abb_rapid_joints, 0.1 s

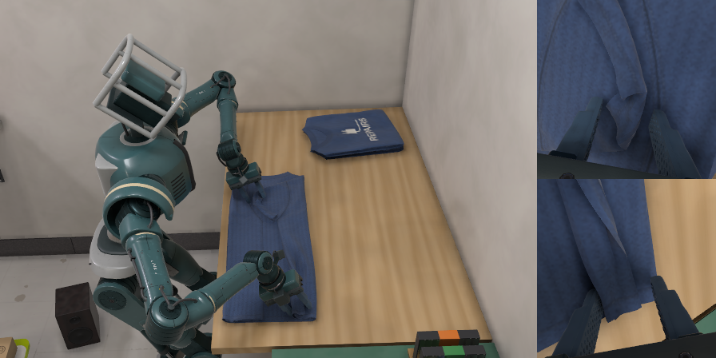R joints 56 71 -75 123 -133 64 -31, 455 -292 829, 50 2 -87, 87 0 50, 46. L joints 89 59 -115 144 -134 76 3, 331 200 832, 36 0 -93, -93 -1 -36, 46. Torso joints 345. Base. Camera 403 -1374 2079, -1 80 -60, 100 -1 -3
T_ROB_R: MoveAbsJ [56.3,71.1,-74.8,122.7,-133.3,63.5,-31.2], vmax, fine, tool0;
T_ROB_R: g_MoveTo 46.2;
T_ROB_L: MoveAbsJ [88.8,59.4,-115.0,143.6,-133.8,75.6,3.2], vmax, fine, tool0;
T_ROB_L: g_MoveTo 45.7;
Set_torso [345.3];
Set_base [0.0,0.0,0.0];

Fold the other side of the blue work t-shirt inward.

T_ROB_R: MoveAbsJ [56.5,71.2,-74.7,122.8,-132.3,63.8,-31.6], vmax, fine, tool0;
T_ROB_R: g_MoveTo 46.6;
T_ROB_L: MoveAbsJ [88.9,59.5,-114.9,143.7,-133.5,75.7,3.1], vmax, fine, tool0;
